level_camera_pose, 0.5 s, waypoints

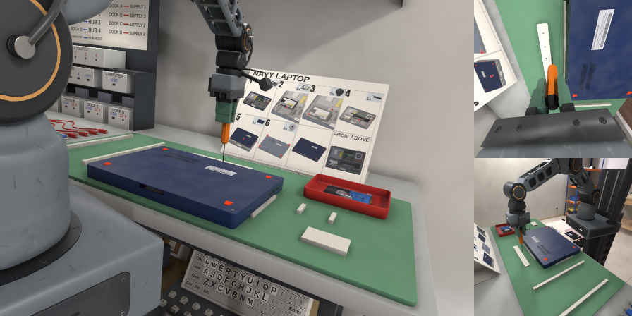R -16 119 794, 0 100 0, -36 0 -93, 18. Base. Camera 257, 3 27 96, 99 -12 0
R496530449500600500464500407018 B500500500

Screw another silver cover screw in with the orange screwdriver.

R496530449500600500464500407008
